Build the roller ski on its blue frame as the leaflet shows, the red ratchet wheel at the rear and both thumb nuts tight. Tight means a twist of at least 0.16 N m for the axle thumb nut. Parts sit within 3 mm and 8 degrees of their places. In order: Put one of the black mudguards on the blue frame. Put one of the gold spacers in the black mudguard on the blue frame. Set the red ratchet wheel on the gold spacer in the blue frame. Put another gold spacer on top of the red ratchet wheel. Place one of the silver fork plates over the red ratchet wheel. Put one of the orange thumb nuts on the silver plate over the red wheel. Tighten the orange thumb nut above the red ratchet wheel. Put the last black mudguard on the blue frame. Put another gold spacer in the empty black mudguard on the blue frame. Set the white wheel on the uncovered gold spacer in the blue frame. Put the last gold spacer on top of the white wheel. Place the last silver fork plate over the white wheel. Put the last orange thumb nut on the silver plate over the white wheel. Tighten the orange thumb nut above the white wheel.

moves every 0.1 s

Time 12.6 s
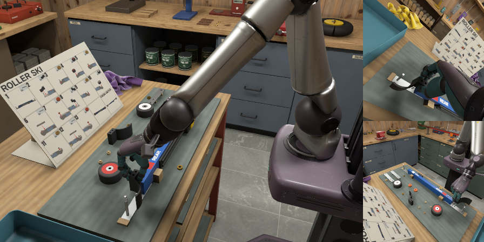C533 R469641402500600500405500532011t515534625i524560625m506560625r490542556l478542551e557528420

R502514501
R502515501500498501500
R502513501
R501511501
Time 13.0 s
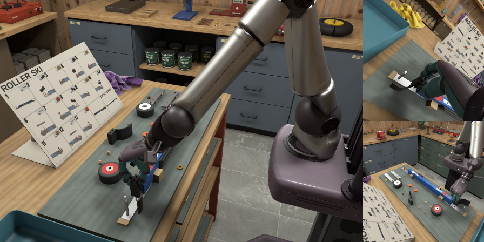C533 R470645402499600500405500530011t515534625i524560625m506560625r490542556l478542551e554530418

R502511501
R501514501e490506496
R501517501
R501516501
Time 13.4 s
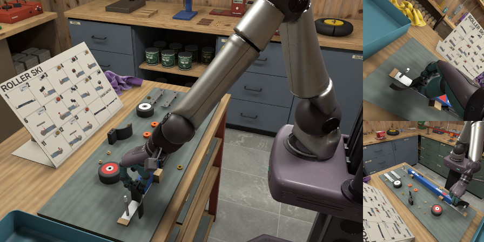C533 R470651402499600500405500530011t515534625i524560625m506560625r490542556l478542551e552531417

R501512501
R501506500
hold
Rt500514495m500491496r500501500
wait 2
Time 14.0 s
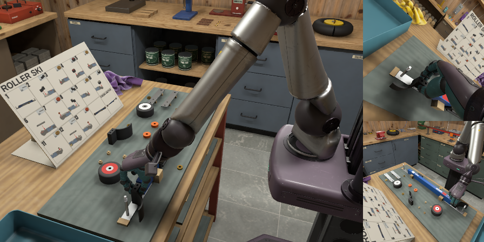C533 R470653402499600500405499530011t515534624i524560625m506560625r490543556l478542551e550533415

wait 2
Rt500507498i500497499m500496498
Rt500500501i500500501m500499500
Rt500498500i500502500m500502500
R502500501t500496500i500504500m500504500
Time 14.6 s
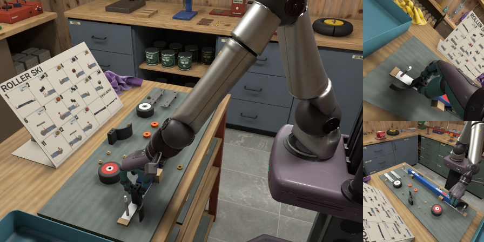C533 R469653402499600500405500530015t515531625i524561626m507561625r490543556l478542551e550533415

Rt500495499i500507499m500507500r500499502l500499501
Rt500495499i500505500r500497503l501497503
Rt500497500r500499505l501498505
Rr500499503
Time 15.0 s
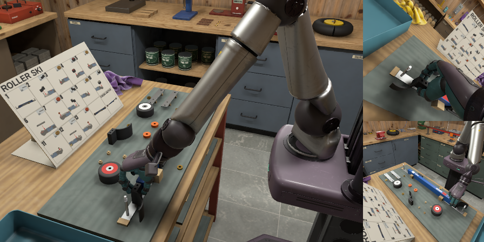C533 R470653402499600500405500530026t515526624i524567625m507567625r490541560l479539554e550533415

R501497501r500501505l500500502
R501495500r500499505l500501503
R501491500r500499505
R501487500l500500503
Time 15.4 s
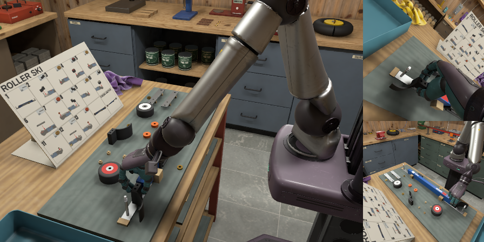C533 R470652402499600500405500530026t515526625i524567625m507567625r490540565l478540558e550532416

R501485501
R501485501m499500500
R501488501l501500501
hold
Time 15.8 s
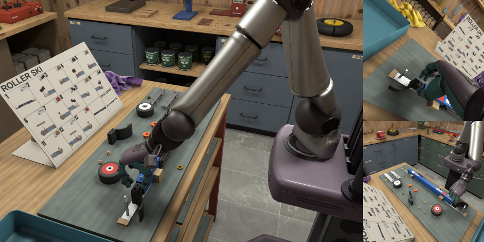C533 R470647402499600500405499530026t515526625i524567625m506567625r490540566l478539559e553531418

R501496500
hold
hold
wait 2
Rt500496501i499506502m500496498
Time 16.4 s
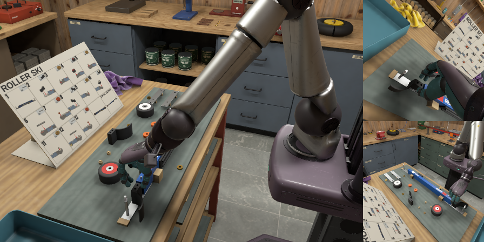C533 R470647402499600500405500530026t515526625i524567625m506567625r490540566l479540559e553530418

Rt500485502i498518503m499484486
Rt500471501i497530501m499479469
Rt501469499i493531497m500481458
Rt500475496i494521495m501492465
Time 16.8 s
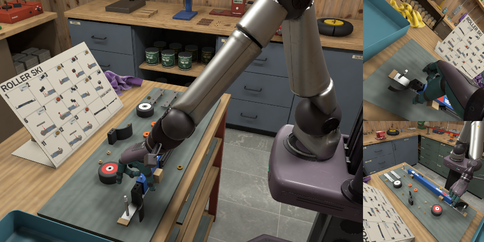C533 R470647402499600500405500530060t515497626i519600626m505544588r490540566l479540559e553530418

Rt500487497i495510497m501497483
Rt500494498m501499494
Rm500500496
R501498501t500508501i499494501m500501497
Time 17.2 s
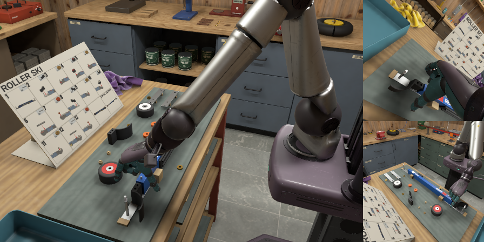C533 R470647402499600500405500530072t515488623i515605624m506543575r490540566l479540559e553530418

R501493502500499500500t500515502i500483500m500501498
R500486505500498500500t500515501i500484497
R498481516500495500500i500487492
R495480530500491500500i501488484
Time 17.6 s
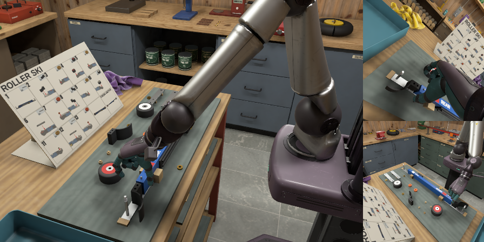C533 R469643404500600500404500527045t515505625i515585619m506544574r490540566l479540559e555529420

R491485546500485500500t500500497i501489486
R489493559500481500500t500505493i501490491
R488499563500480500500t501511485i501490498e497504552
R488502561500481500500t501511484i501495500e495508560
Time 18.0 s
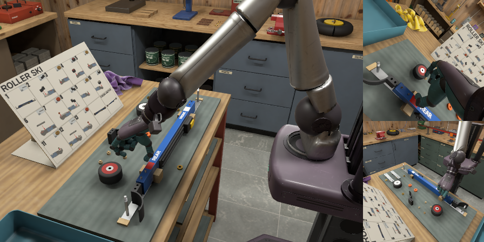C533 R466641420500600500400500510033t516510618i516573608m506544574r490540566l479540559e557528434

R488502558500481501500t501509488i501495500e496514568
R488502558500481501500t500509495e499520578
R489502561500481501500t501508499i500499500
R488502565500480500500t500501499i500496499m500500499r500500499l500500499
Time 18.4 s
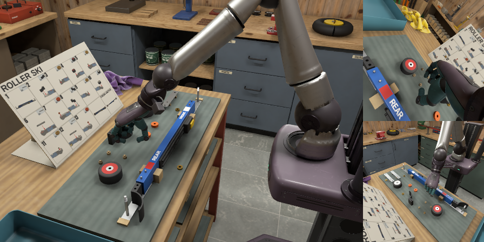C533 R461642441500600500401500486018t517523607i517568608m506544574r490540566l479540559e556534457

R487501569500478500500t500499500i500499500m500500499r500501500l500499500
R485501572500477501500t500503500m500499500r500501500
R485501573500477501500m500500501r500500501l500500501
R486502573500477501500t501503500
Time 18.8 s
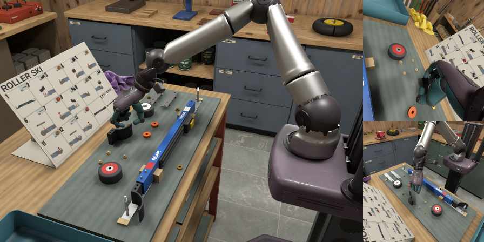C533 R455643464500600500408500461015t517525607i517567608m506543574r490540566l479539560e559552487

R486503572500477501500t500501499i500498499m500500499r500500499l500500499
R487506568500478500500t500501500i500501500m500501500r500500499l501500500
R488511562500480500500t500501500i500501500
R491520547500484500500m500500501
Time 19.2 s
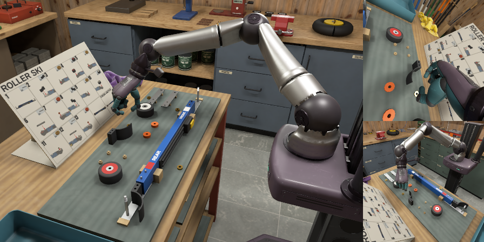C533 R451644484500600500419500442015t517526607i517567608m506544574r490540566l479539559e558573501

R494530532500489500500
R498535516500494500500
R500535507
R500526501
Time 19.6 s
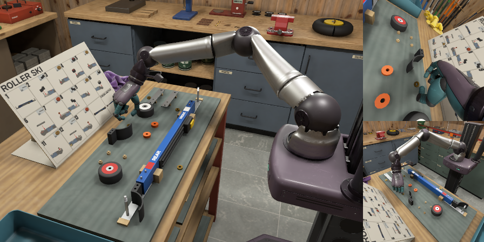C533 R450655493500600499425500434014t517526607i517568608m506543575r490540566l479539560e554584504

R501516500
R501508499
hold
hold
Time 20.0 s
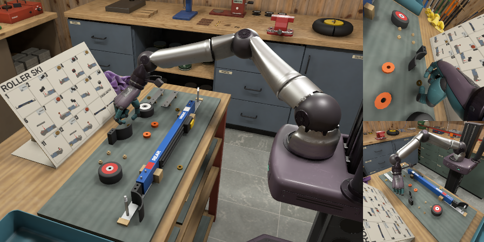C533 R450659493500600500425500434014t517526607i517568608m506543575r490540566l479539560e553586504

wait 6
R500499499
hold
hold
hold
R501499499
hold
hold
R501502499
R501506499
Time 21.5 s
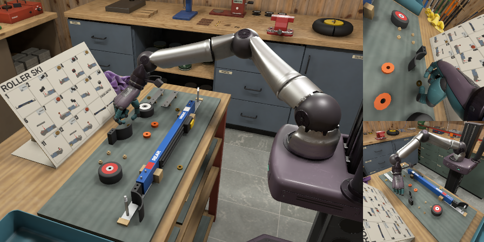C533 R449660493500600500425500434014t517526607i517568608m506543575r490540566l479539560e553586504

R501512498
R501515498
R501514498
R501510499
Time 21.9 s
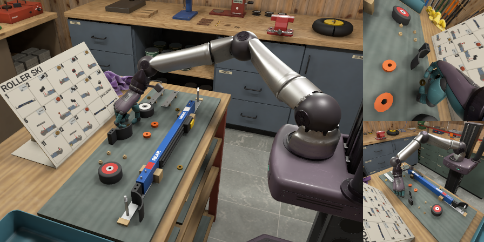C533 R449664492500600500425500434014t517526607i517568608m506543575r490540566l479539560e553588504

hold
hold
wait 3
Rt500505500i500495501
hold
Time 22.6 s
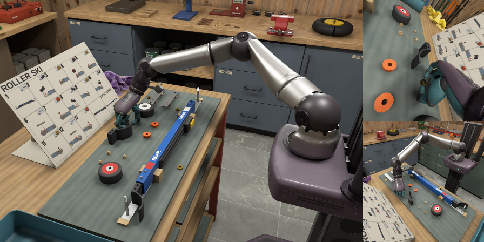C533 R449665492500600500425500434011t517528607i518566607m506543575r490540566l479539560e552589504

hold
Ri500495500
Rt500501500i500495500
Rt500501500
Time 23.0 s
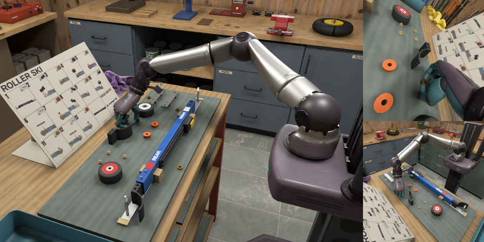C533 R449665492500600500425500434006t517531607i518561608m506543575r490540566l479539560e552589504

Rt500499500i500499500
Rt500501499i500498499m500500498r500500499l500500499
Rt501504498i501496498m500500497r500500497l500500497
Rt501505498m500500497
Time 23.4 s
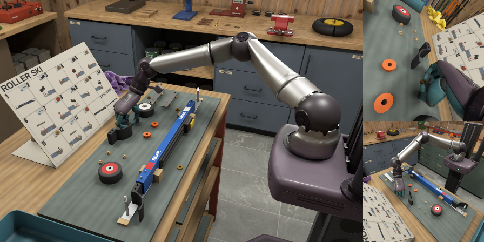C533 R449665492500600500425500434005t517532606i518560607m506543572r490540564l479539558e552589504

Rt501506498i501494498m500500497r500500497l501500497
R501498500m500500497r500500497l501501498
R501494500m500500497l501501498e501502501
R501482500m500500497r500500497l500500498
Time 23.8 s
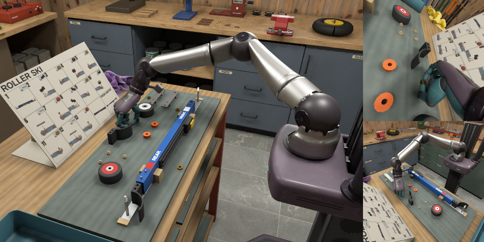C533 R449664492500600500425500434004t518532606i518560608m506543569r490540561l479540555e552589504

R501468498m500500497l500500498
R502457491500497501500m500500497r500501497l500500498
R504455481500494500500
R506463464500488500500m500500497r500501498l500501498
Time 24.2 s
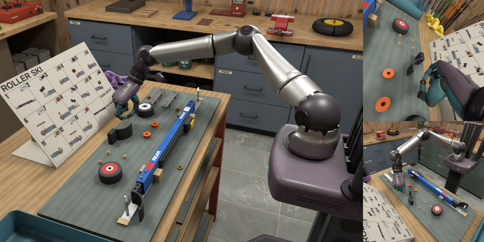C533 R450653490500600500426500432004t518532607i518560608m506543566r490541558l479540553e554583504

R508475448500482500500
R509486436500478500500i501494497m500501498r499501498
R510492430500476500500e487497492
R510494428500475500500e483499490
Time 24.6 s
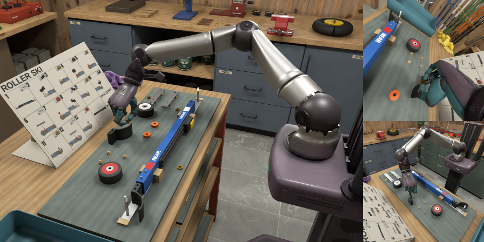C533 R453646469500600500446500416005t518532607i518560608m506544563r490542556l478541551e552579501

R511495427500475500500e480501489
R511495427500475500500
R511495427500475500500
R511495427500475500500
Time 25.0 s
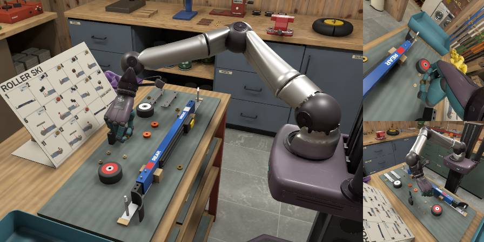C533 R456645445500600500472500404005t518532607i518560608m506544563r490542556l478541551e545579497

R511495427499475499500
R511495427499475500500
R511495427499475500500e466506472
R511495427500475500500e465508469
